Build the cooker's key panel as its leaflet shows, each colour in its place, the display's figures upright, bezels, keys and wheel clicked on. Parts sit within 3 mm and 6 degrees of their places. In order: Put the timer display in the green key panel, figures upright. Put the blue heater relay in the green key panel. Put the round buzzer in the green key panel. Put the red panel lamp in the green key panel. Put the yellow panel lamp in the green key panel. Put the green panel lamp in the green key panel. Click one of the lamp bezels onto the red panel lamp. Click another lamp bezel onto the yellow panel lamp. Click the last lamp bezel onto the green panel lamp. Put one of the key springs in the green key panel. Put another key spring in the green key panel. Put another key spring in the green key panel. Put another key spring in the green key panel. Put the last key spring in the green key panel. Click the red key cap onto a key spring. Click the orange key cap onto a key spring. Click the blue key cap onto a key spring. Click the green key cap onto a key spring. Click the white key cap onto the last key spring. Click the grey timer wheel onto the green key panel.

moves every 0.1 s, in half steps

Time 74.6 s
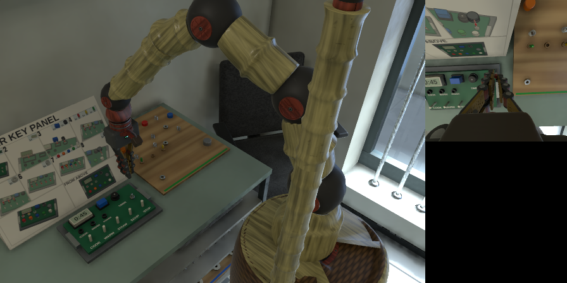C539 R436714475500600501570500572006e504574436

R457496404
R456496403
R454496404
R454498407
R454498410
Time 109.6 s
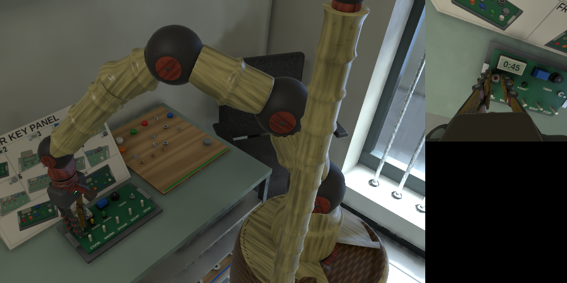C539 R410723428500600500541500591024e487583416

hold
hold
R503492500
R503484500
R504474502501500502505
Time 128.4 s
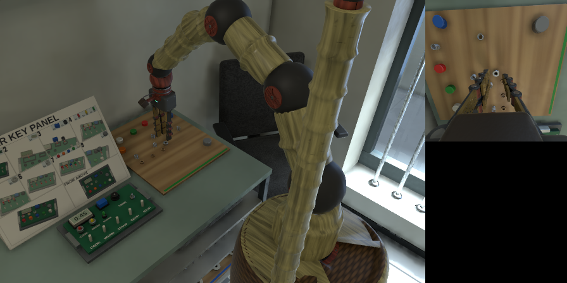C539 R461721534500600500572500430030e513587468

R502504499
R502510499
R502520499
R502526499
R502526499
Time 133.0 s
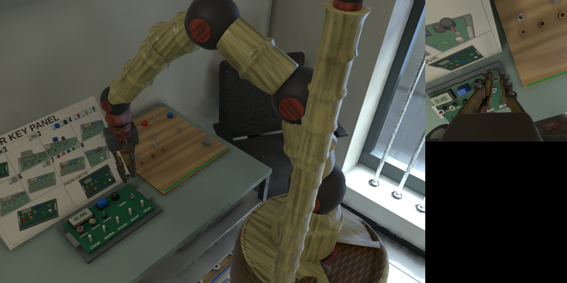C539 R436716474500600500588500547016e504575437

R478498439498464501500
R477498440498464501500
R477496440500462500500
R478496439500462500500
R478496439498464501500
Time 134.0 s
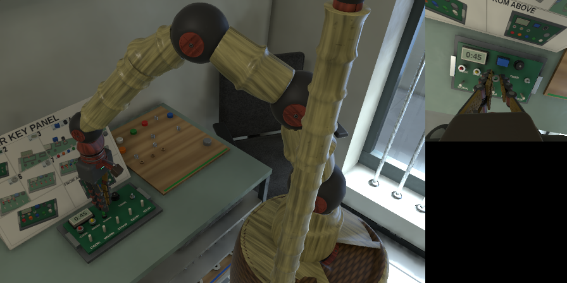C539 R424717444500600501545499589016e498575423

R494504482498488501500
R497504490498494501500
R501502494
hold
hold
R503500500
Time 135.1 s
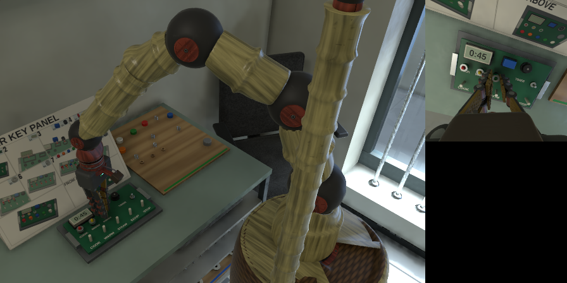C539 R424721442500600500541500591016e495578422

R502512499
R503514500
R503514500
R503520500
R503522500
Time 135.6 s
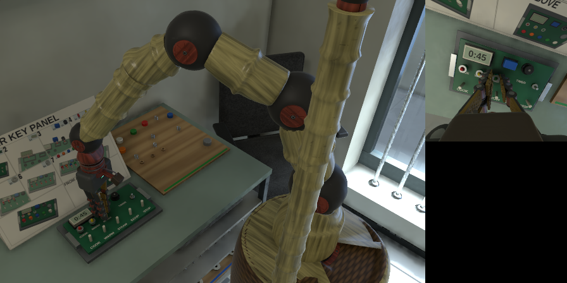C539 R423723442499600500541501591016e494579423

R503524500
hold
hold
R503510500
R503498500
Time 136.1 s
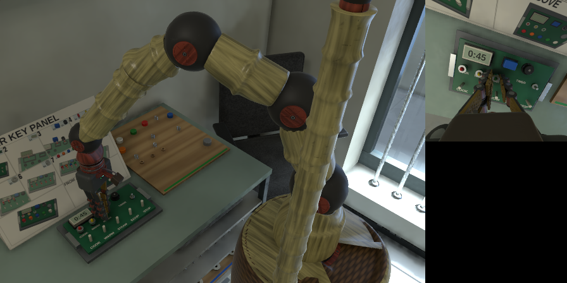C539 R423723443500600500541500591016e494579423

R503494500
R503492500
hold
hold
hold
R503494500
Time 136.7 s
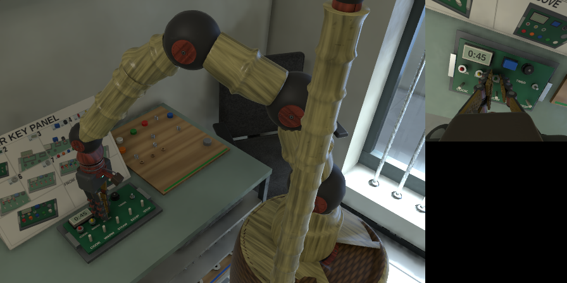C539 R423723443500600500541501591016e495578423

Re484500502
hold
hold
hold
R503494500500500500510
R503494500500498500509
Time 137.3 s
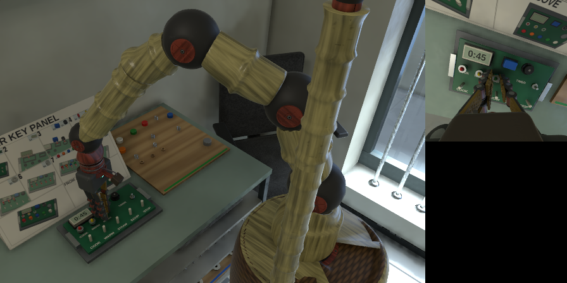C539 R423723443500600499541501591016e494578423

hold
R503494500501500502500
hold
hold
R503494498
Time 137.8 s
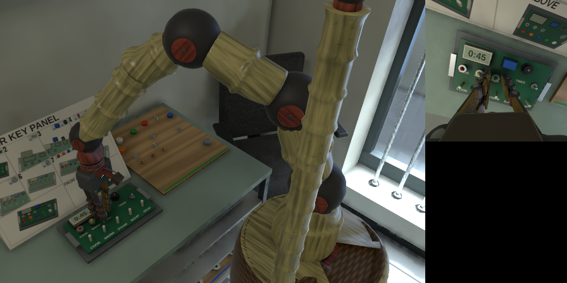C539 R424723443499600500541500591025e494578423

R502488499
R504478502
R509472506
R521472514500502500500
R538478527500506500500
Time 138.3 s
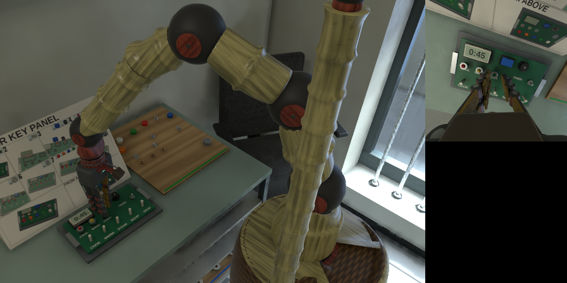C539 R425718444500600500541500591025e498575423

R557486545500508500500
R571492564500510500500
R574494577500512500500
R570496585500514500500
R556498590502514499500
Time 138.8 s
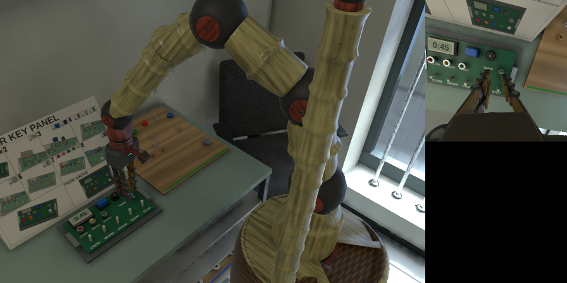C539 R442717461499600499550501586025e507570430

R542498594502514499500
R527498598502514499500
R514498600502514499500
R499498601502514499500
R485500602502514499500
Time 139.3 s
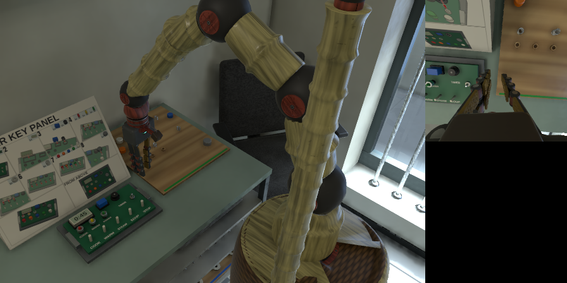C539 R448717487499600499561501579025e509574443

R474502598502512499500
R468510590502510499500
R465514577501510502500
R469514561501508502500
R476508544503506500500
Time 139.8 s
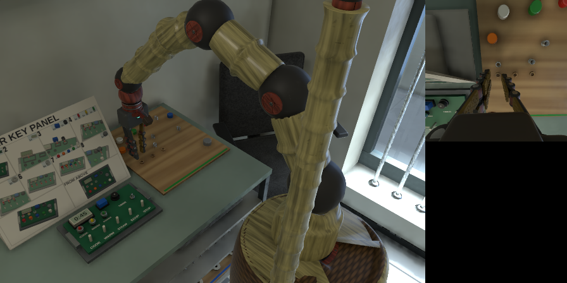C539 R440720508500600499568501573025e502585456

R483502528
R491498514501502502500
hold
hold
hold
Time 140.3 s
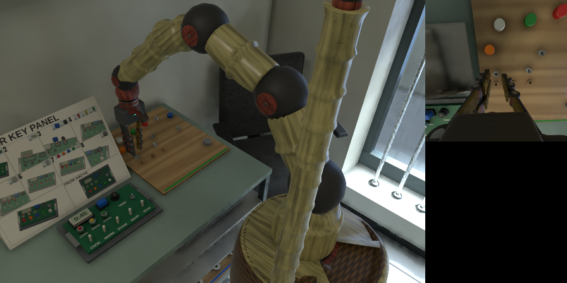C539 R437721514500600500570500571025e500588458

hold
R503504500
R503510500
R503518500
R503524500
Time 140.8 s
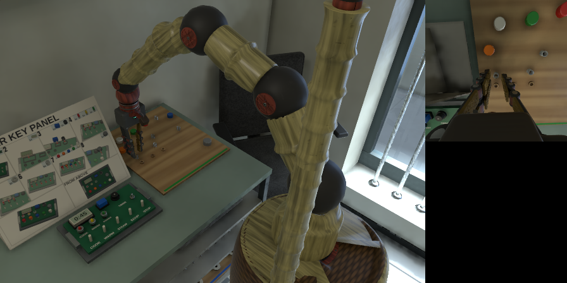C539 R437724514500600500570500571025e500589459

R504524499
R503518500
R502510499
R502506499
hold
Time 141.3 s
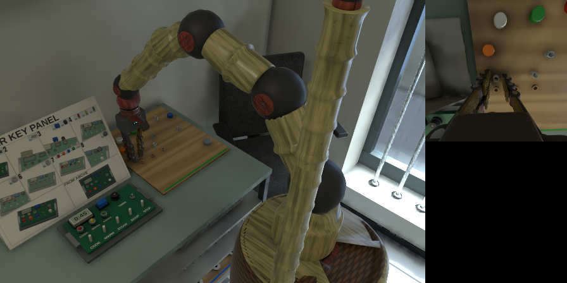C539 R437729514500600500570500571025e498592460

hold
R503496500500500500484
hold
hold
hold
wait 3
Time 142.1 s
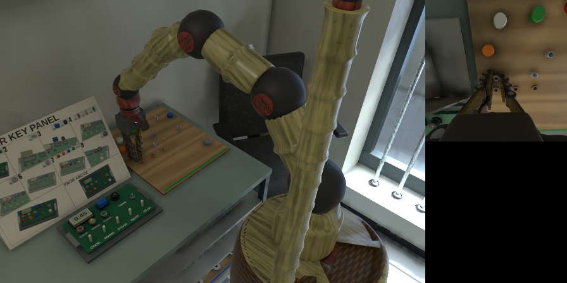C539 R437729514500600500570500571012e498592460

hold
hold
hold
hold
R503490500
R504480499
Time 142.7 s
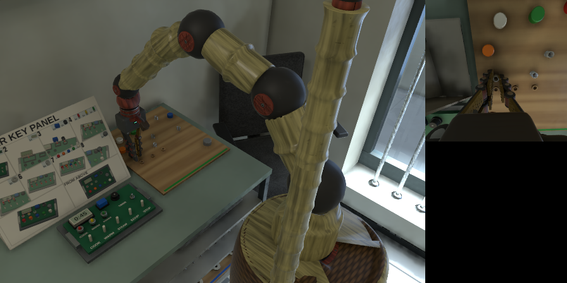C539 R437728514500600500570500571011e498592460

R505464496
R507454490
R514452472
R524460452
R531470429
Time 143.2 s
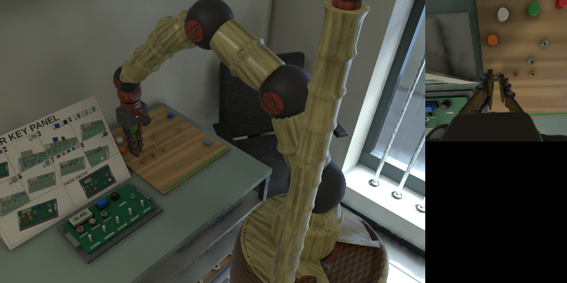C539 R439719508500600500570500571011e503584454

R534478409
R532486397
R527492394
R519498393
R510498394
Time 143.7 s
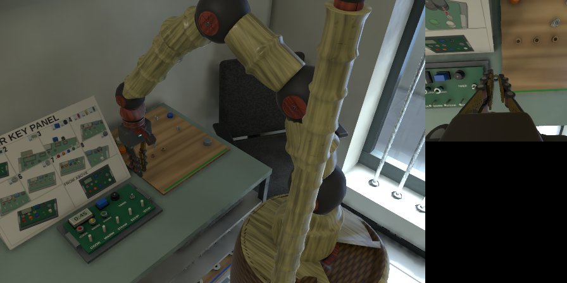C539 R446716481500600500570500572011e509573439

R500496397
R492496398
R484498399
R475498401
R463496405
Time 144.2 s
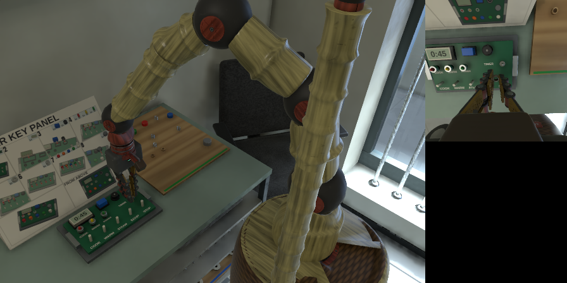C539 R442716452500600500570500571011e508569426

R456496406
R447496407
R441496412
R441496422
R443498432
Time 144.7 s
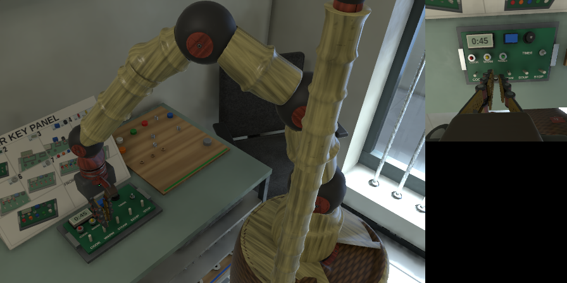C539 R427716429500600500570500572011e501572416

R450500448
R461502462
R473504475
R486504485
R495502494
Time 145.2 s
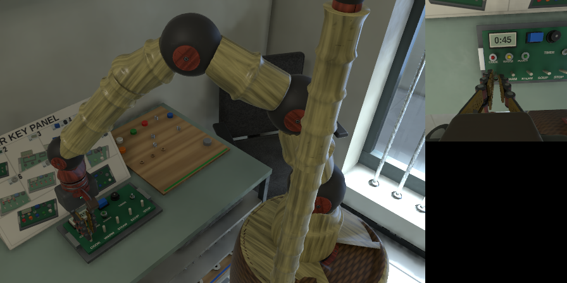C539 R419718421500600500570500571011e494575412

hold
hold
hold
R503498500
R503502500
R503504500
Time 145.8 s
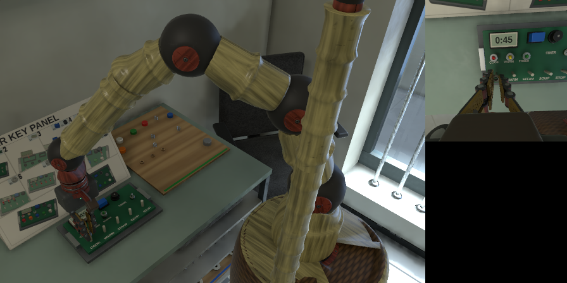C539 R418718421500600499570501571011e494576412

R503504500
R503502500
R503502500
hold
hold
hold
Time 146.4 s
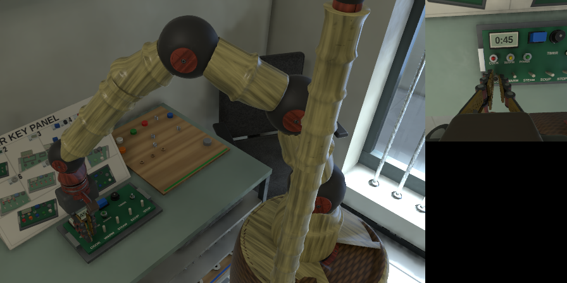C539 R418720421500600499570501571011e493577412

R503502500
R503510500
R503516500
R503518500
R503514500501500502500
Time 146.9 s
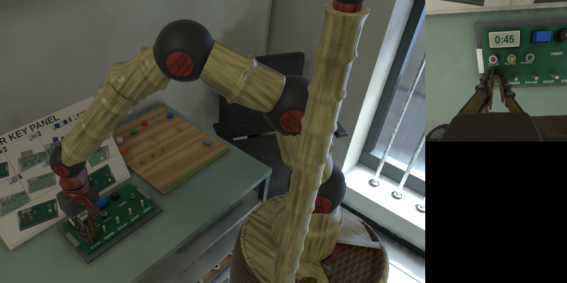C539 R418724421500600499570500571011e491579412

R503508500501500502509
hold
hold
hold
hold
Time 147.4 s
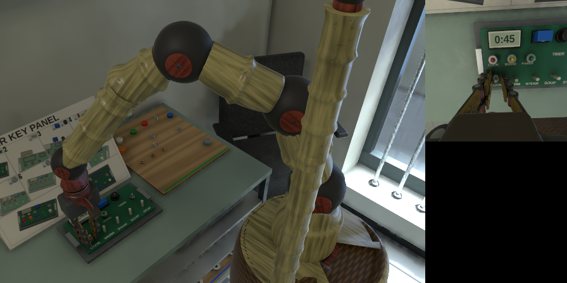C539 R418725421500600500570500571020e491579412

hold
hold
R503488500
R503478500
R503466500
R505462504500500500505
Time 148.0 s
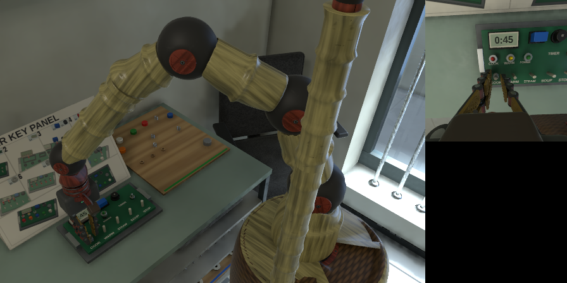C539 R419722421499600500570500571020e493577412

R512468519
R521476537
R532486559
R541492577
R548496592
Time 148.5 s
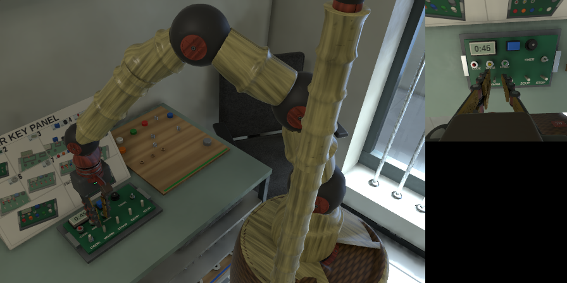C539 R426717435499600500570501571025e498573417

R548496599
R546498600
R545498602
R542496604
R539496604
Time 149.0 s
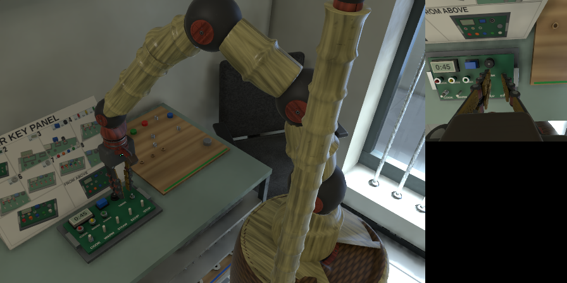C539 R437717463499600499570501571025e504572430

R537496605
R534498605
R531496607
R530496608
R527496608
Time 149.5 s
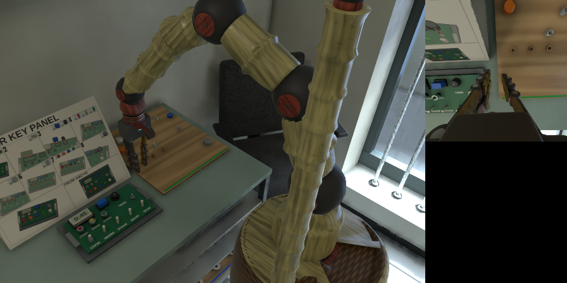C539 R445717491499600499570501571025e507575444

R526498606
R524498607
R520498608
R516504601
R514510590
